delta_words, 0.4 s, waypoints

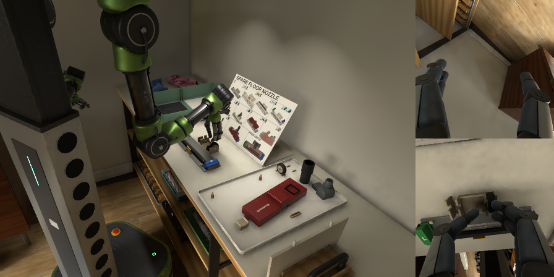R 37 678 1089, 2 100 -4, 51 -5 -86, 21, tips 0 -19 145, 12 20 147, -12 19 146. L -667 677 1287, -13 88 46, -53 33 -78, 126, tips 0 75 145, 12 -74 147, -12 -74 147. Base. Camera 1529, 1 53 85, 100 -2 0

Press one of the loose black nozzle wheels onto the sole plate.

R left 2 down 20 away 2 tipaway 0 open 3t500497501i500500500m500501500 L right 0 tipaway 0 B500500500
